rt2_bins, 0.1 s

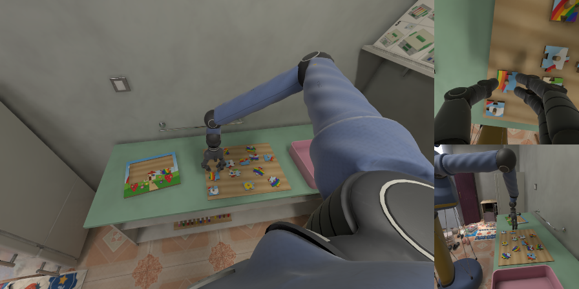R 664 -344 76, 1 0 -100, -29 -96 -1, 31, tips 0 -27 177, 15 27 178, -15 26 178. Base. Head -31 45. Camera 127 -50 902, 60 -36 -71, -51 -86 0

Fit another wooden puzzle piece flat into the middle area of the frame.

0 120 112 128 129 128 155 202 128 128 128 128 128 128 128 128 128 128 128 128 128 128
